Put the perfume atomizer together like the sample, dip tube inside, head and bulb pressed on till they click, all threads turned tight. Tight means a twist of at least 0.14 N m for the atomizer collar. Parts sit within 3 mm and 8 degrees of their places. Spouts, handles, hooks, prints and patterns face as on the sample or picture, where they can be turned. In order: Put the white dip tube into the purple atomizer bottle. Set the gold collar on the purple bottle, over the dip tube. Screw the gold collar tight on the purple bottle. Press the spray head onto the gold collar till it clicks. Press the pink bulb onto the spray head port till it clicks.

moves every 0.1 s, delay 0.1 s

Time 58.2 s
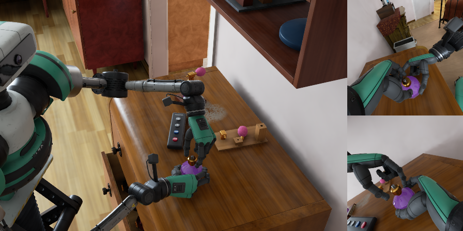C539 R518743485525538589596500474066t515506624i523586625m506588625r490542556l478542551e420739392 L518733489477596485445500584027t515482624i515423625m506456570r490460561l479461555e451714559

L500498500
L500490500r500500502l500500502
L500481500
L500477500l500500501
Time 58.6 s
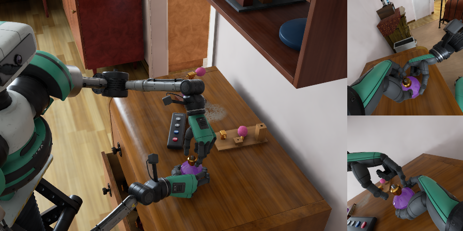C539 R518743485525538589596500474066t515506624i523586625m506588625r490542556l478542551e420739392 L518731489477596485445500584027t515482624i515424625m506457574r490460565l479461558e451714559

L499480500
L499489500
hold
hold
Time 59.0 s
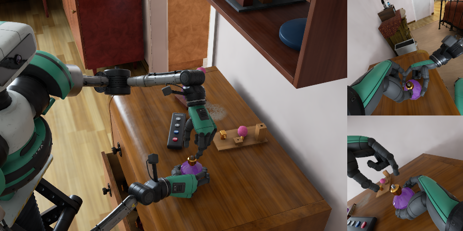C539 R518743485525538589596500474066t515506624i523586625m506588625r490542556l478542551e420739392 L518723489477596485445500584027t515482624i515424625m506457574r490460566l478461559e453711559

hold
Lt500503501i500497501m500500503
Lt500510502i502488502m499497519
Lt500520501i505482501m498481539
Lt500524498i506477498m499448546
